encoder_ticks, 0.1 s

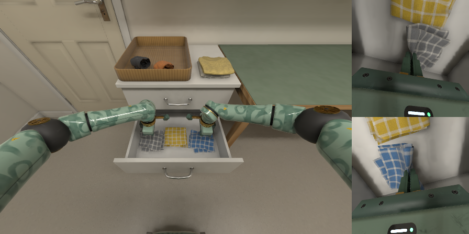R joints 98 26 -105 80 -128 73 -48, 627 -145 546, 12 1 -99, 99 -2 12, 4. L joints 89 24 -92 78 88 -88 -5, 629 136 547, 11 5 -99, -99 1 -11, 3. Torso joints 89. Base. Head 0 50. Camera 273 0 1109, 64 0 -77, 0 -100 0
3161,2347,850,2964,593,2882,1499,4,3065,2318,1007,2934,3055,1047,1989,3,89,0,0,2048,2048,2618

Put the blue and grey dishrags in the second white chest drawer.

3155,2342,850,2952,585,2872,1505,1,3061,2311,1004,2922,3037,1056,1986,0,89,0,0,2048,2048,2618
